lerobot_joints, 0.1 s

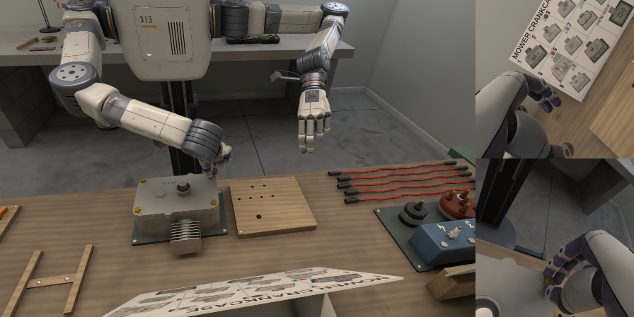R joints 76 -4 -90 55 115 -93 -105, 461 103 116, -3 1 -100, -96 28 3, 3, tips 15 38 123, 23 57 125, 6 57 125, -10 41 64, -21 39 58. L joints 88 93 -99 127 52 -34 24, 490 361 218, 32 10 -94, -86 44 -25, 50, tips 15 -15 124, 24 -79 126, 6 -79 125, -10 -40 66, -21 -39 60. Torso joints 783. Base. Camera 991 80 604, -76 14 -63, 16 99 3
{"right_j1.pos": 75.8, "right_j2.pos": -4.3, "right_j3.pos": -89.9, "right_j4.pos": 55.1, "right_j5.pos": 115.4, "right_j6.pos": -92.7, "right_j7.pos": -104.8, "right_grip.pos": 4, "right_thumb_x.pos": 15.0, "right_thumb_y.pos": 38.4, "right_thumb_z.pos": 123.4, "right_index_x.pos": 23.3, "right_index_y.pos": 57.1, "right_index_z.pos": 125.1, "right_middle_x.pos": 5.7, "right_middle_y.pos": 56.6, "right_middle_z.pos": 125.0, "right_ring_x.pos": -9.6, "right_ring_y.pos": 40.5, "right_ring_z.pos": 64.0, "right_little_x.pos": -21.3, "right_little_y.pos": 38.9, "right_little_z.pos": 58.3, "left_j1.pos": 87.5, "left_j2.pos": 92.7, "left_j3.pos": -98.7, "left_j4.pos": 127.2, "left_j5.pos": 51.6, "left_j6.pos": -34.3, "left_j7.pos": 24.1, "left_grip.pos": 52, "left_thumb_x.pos": 14.6, "left_thumb_y.pos": -14.6, "left_thumb_z.pos": 124.4, "left_index_x.pos": 23.5, "left_index_y.pos": -79.3, "left_index_z.pos": 125.6, "left_middle_x.pos": 6.1, "left_middle_y.pos": -79.3, "left_middle_z.pos": 125.4, "left_ring_x.pos": -9.6, "left_ring_y.pos": -40.4, "left_ring_z.pos": 66.0, "left_little_x.pos": -21.3, "left_little_y.pos": -39.2, "left_little_z.pos": 59.5, "t1.pos": 783.4, "forward.pos": 0.0, "left.pos": 0.0, "turn_left.pos": 0.0}

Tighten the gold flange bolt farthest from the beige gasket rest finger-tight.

{"right_j1.pos": 75.1, "right_j2.pos": -3.2, "right_j3.pos": -89.9, "right_j4.pos": 56.3, "right_j5.pos": 115.1, "right_j6.pos": -90.9, "right_j7.pos": -102.8, "right_grip.pos": 0, "right_thumb_x.pos": 16.0, "right_thumb_y.pos": 44.4, "right_thumb_z.pos": 121.4, "right_index_x.pos": 23.3, "right_index_y.pos": 54.1, "right_index_z.pos": 124.1, "right_middle_x.pos": 5.6, "right_middle_y.pos": 54.0, "right_middle_z.pos": 123.9, "right_ring_x.pos": -9.6, "right_ring_y.pos": 40.6, "right_ring_z.pos": 61.0, "right_little_x.pos": -20.5, "right_little_y.pos": 39.9, "right_little_z.pos": 56.4, "left_j1.pos": 87.6, "left_j2.pos": 92.7, "left_j3.pos": -98.7, "left_j4.pos": 127.2, "left_j5.pos": 51.7, "left_j6.pos": -34.4, "left_j7.pos": 24.0, "left_grip.pos": 52, "left_thumb_x.pos": 14.6, "left_thumb_y.pos": -14.7, "left_thumb_z.pos": 124.4, "left_index_x.pos": 23.5, "left_index_y.pos": -79.5, "left_index_z.pos": 125.6, "left_middle_x.pos": 6.0, "left_middle_y.pos": -79.8, "left_middle_z.pos": 125.3, "left_ring_x.pos": -9.9, "left_ring_y.pos": -40.1, "left_ring_z.pos": 65.4, "left_little_x.pos": -21.1, "left_little_y.pos": -39.0, "left_little_z.pos": 59.5, "t1.pos": 783.0, "forward.pos": 0.0, "left.pos": 0.1, "turn_left.pos": 0.0}
